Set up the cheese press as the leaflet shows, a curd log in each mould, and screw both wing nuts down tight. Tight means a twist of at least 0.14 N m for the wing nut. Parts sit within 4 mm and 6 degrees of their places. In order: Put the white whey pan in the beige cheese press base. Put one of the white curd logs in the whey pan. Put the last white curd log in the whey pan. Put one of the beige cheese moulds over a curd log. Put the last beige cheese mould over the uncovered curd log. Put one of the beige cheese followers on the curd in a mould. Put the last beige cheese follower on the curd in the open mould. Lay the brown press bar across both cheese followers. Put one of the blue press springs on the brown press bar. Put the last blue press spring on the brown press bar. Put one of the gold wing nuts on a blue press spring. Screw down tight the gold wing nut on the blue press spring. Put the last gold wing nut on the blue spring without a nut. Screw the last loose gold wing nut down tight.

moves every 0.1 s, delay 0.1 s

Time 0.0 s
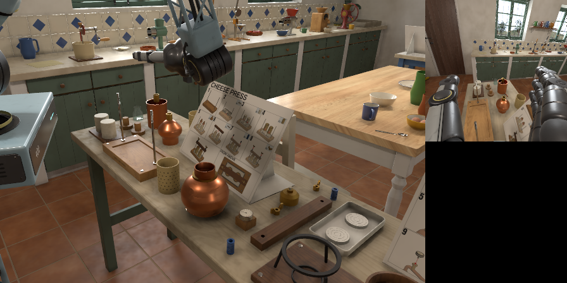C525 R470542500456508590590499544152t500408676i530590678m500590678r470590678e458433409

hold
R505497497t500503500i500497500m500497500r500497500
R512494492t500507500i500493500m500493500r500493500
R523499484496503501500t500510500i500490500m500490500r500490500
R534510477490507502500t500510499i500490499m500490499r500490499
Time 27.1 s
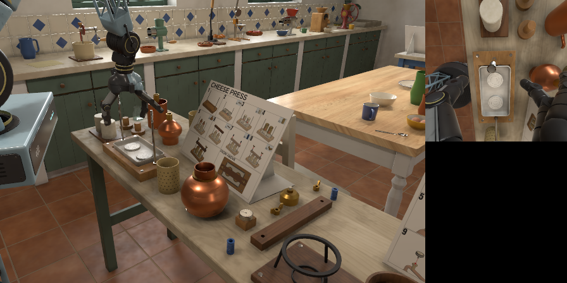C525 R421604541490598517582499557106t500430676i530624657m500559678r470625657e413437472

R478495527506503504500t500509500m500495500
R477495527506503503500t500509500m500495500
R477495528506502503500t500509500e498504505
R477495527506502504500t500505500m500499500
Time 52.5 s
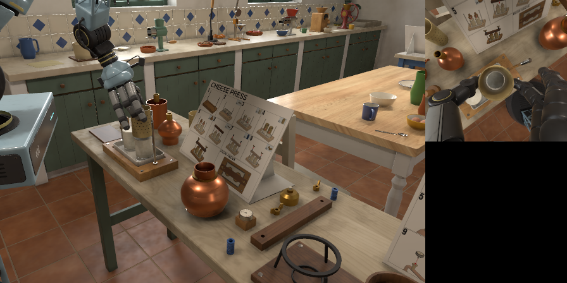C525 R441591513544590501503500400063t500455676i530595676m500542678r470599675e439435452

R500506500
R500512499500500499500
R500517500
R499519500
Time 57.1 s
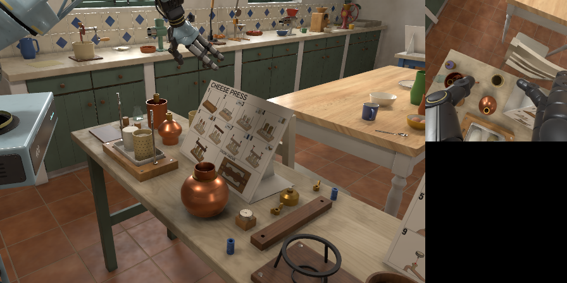C525 R483568587524587543588500452090t500442676i530622659m500556678r470625657e471461452

R504554507
R499555500
R498553496
R499549489
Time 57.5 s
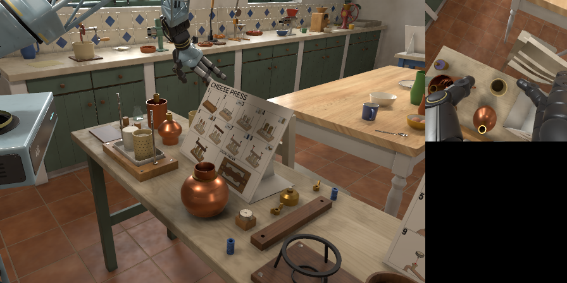C525 R485590589523587544588500453090t500442676i530622659m500556678r470625657e474471460

R500542483
R500534485
R500527492
R500517497
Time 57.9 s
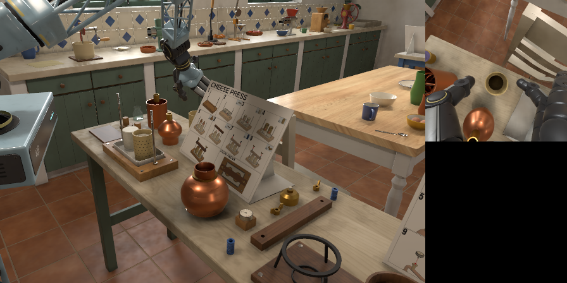C525 R485604584524587544588500453090t500442676i530622659m500556678r470625657e476475461

hold
hold
hold
hold
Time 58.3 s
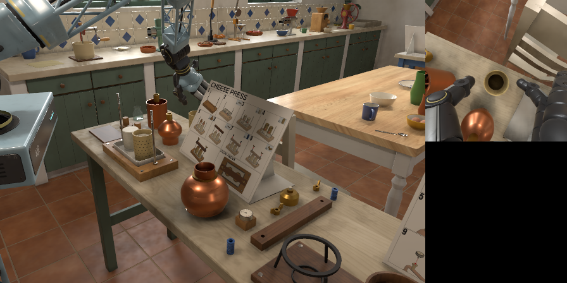C525 R485607584524587544588500452090t500442676i530622659m500556678r470625657e476476462

R501508499t500502500i500502498m500498500
R501516497t500505500m500495500
R501524498
R500526499t500505500i500503497m500495500
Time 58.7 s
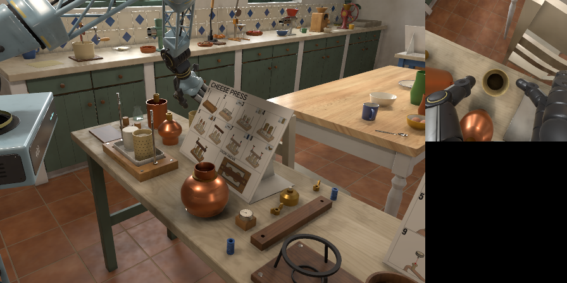C525 R486613583524587544588500452083t500445676i530621660m500552678r470625657e477480464

R499522499t500505500m500495500
R499515499t500505500m500495500
R499507500t500505500m500495500
R500503500t500505500m500495500
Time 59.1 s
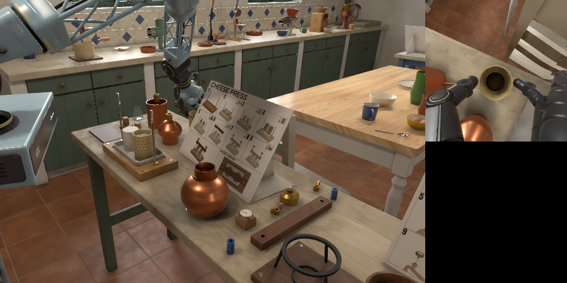C525 R485620583524587544588500453074t500450676i530621660m500547678r470625657e478484466

Rt500505500m500495500
Rt500505500m500495500
Rt500505500m500495500
R500500500t500502500
Rt500506499i500501499m500489498r500497502
Rt500511498i500497503m500483496r500493506
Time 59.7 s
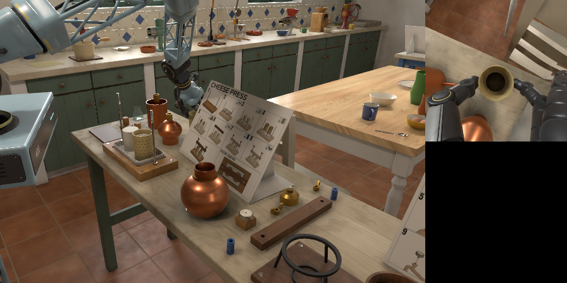C525 R486620583524587544588500452064t500454676i530621661m500542678r470624658e478484466

R500498500t500512498i500493505m500481496r500492506
R500487501t500513498i500492506m500481496r500492506
R501474503i500492506r500492506
R502464506i500492505r500492505
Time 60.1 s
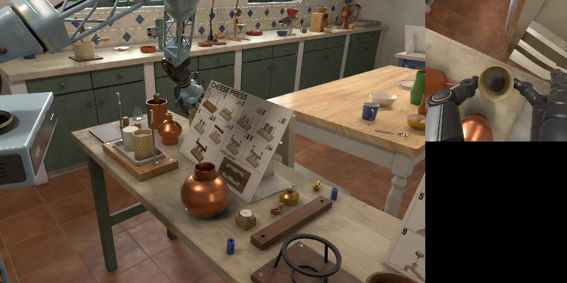C525 R486615584524587544588500452063t500455676i530612667m500541678r470614665e477481465

R502460509i500493504r500492505
R502458511i500496502r500492505
R503457511i500494503r500492505
R501457508500497500500i500493504r500492505
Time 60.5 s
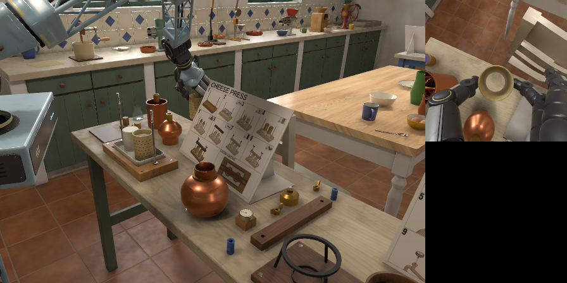C525 R486598588524587544588500452063t500455676i530605671m500541678r470604671e475474461

R495459503500494500500r500492504
R477472494500490500500i500495503
R459488484500486500500
R449497480500484500500r500497501
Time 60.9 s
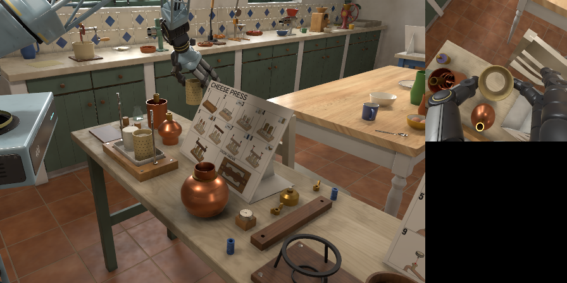C525 R480586587519587546593500462063t500455676i530598675m500541678r470597675e475469456

R449500478500484500500
R449501475500484501500
R451503472500484501500
R455502467500484501500
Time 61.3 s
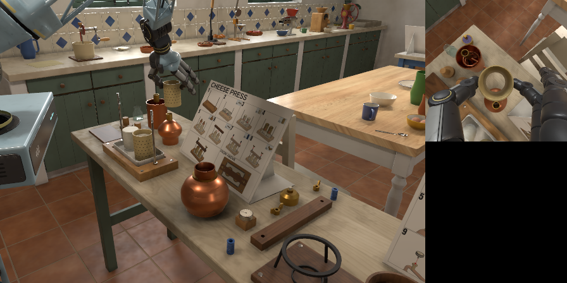C525 R456586575507586550599499487063t500455676i530597676m500541678r470595676e473460449

R458502463499483501500
R463502458499483501500
R467503454499484501500
R472502451500484501500
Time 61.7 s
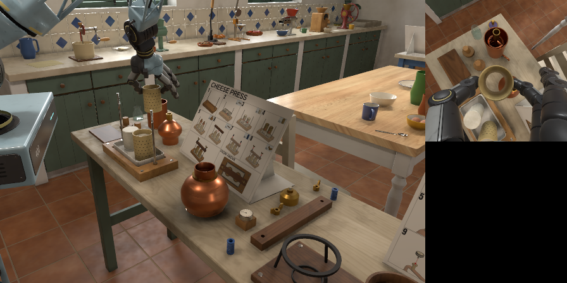C525 R442587561497587550600499508063t500455676i530597676m500541678r470595676e473456442

R476502449500483501500
R479504449500484501500
R481506453499485501500
R484507463499488501500
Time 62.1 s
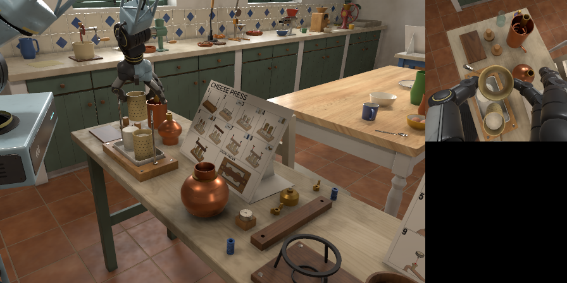C525 R431588537485587548594499533063t500455676i530597676m500541678r470595676e477453424

R488508475499491502500
R494507487499495501500
hold
hold
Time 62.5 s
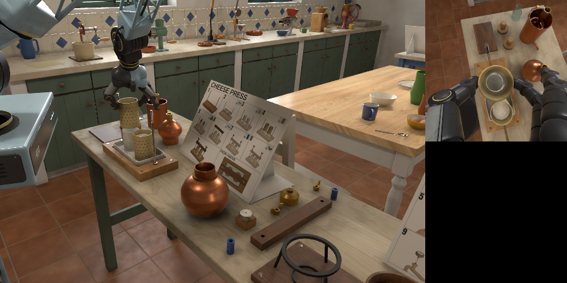C525 R428591530480587545591500541063t500455676i530597676m500541678r470595676e480456420

R499500500
hold
hold
R499505498500500501500
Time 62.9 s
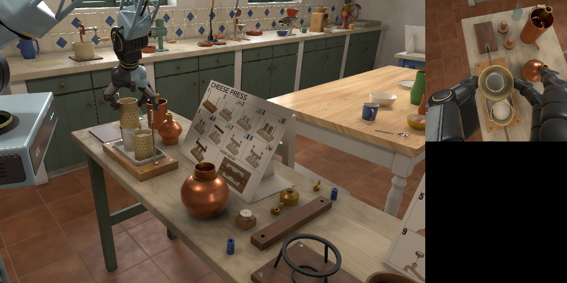C525 R428591530480587545591500541063t500455676i530597676m500541678r470595676e481456420

R499510496
R500512497501500501500
R500513499
R500518500
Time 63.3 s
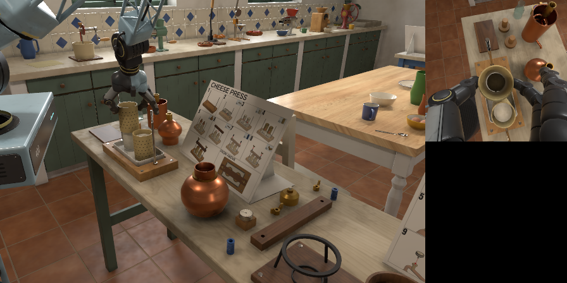C525 R428596530479586546591501541063t500455676i530597676m500541678r470595676e481458423

R500524500
R500527500
R500527500
R500523500
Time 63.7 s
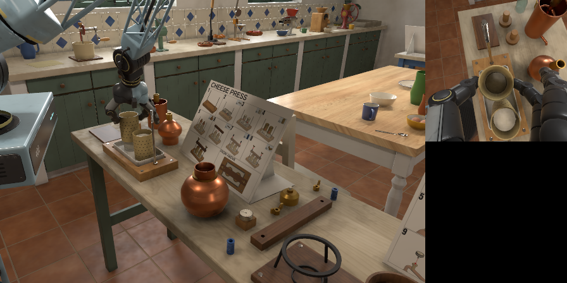C525 R428607530479586546591501541062t500455676i530597676m500541678r470595676e487468427

R499518500
R499513500500500500500
R500510500
R500506500
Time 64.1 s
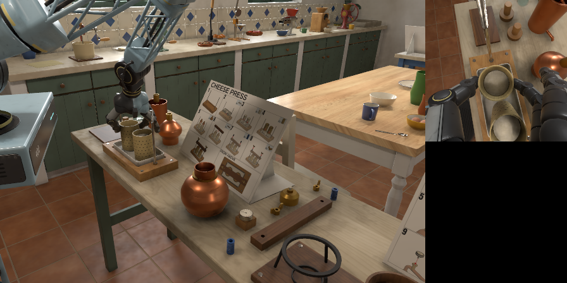C525 R428613530479586546591501541062t500456676i530597676m500541678r470595676e492476428

hold
hold
hold
Rt500509499i500500499m500486498
Rt500503500i500500499m500495500
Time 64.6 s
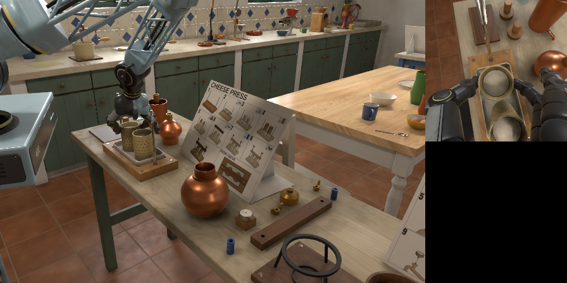C525 R428614530479586546591501541063t500456676i530596676m500542678r470595676e493477428

Rt500499500i500501500m500501500
Ri500501500
Rt500499500
Rt500499500m500500499
Rt500497500m500502500
R500498500t500493500i500509495m500507500r500510495
R500491500t500492500i500516490m500509500r500519489e494488499
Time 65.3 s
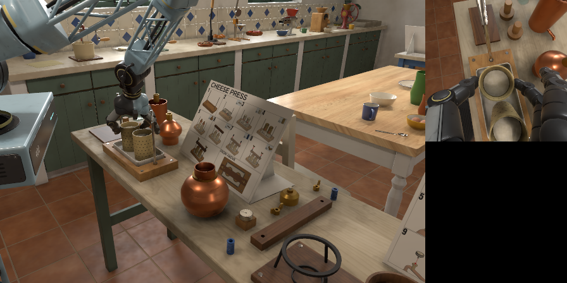C525 R428614530479586546591501541071t500452676i530599675m500546678r470596675e492476428

R500483499t500494500i500520487m500506500r500520488e487477498
R500474499i500516489r500519487e478464497
R500470500i500512491r500513491e472457498
R500474500i500507494r500508494e474463498
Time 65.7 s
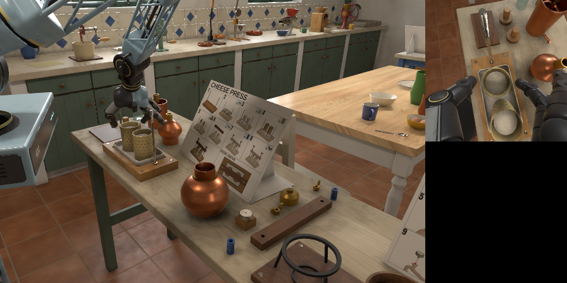C525 R428605530479586546591501541082t500447676i530618662m500552678r470618662e488468427

R500482500i500504496r500504497e482476498
R500491500i500503498r500501499
Rr500503498
Rr500502498
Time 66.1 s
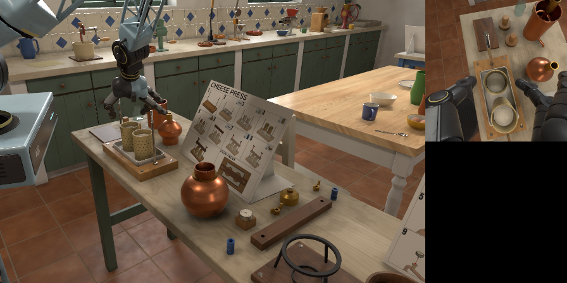C525 R428599530479586546591501541082t500446676i530624658m500552678r470623659e480457426

hold
R499500501t500502500m500498500
R493497507500503500500t500505500m500495500
R486495514499507500500t500509500m500491500
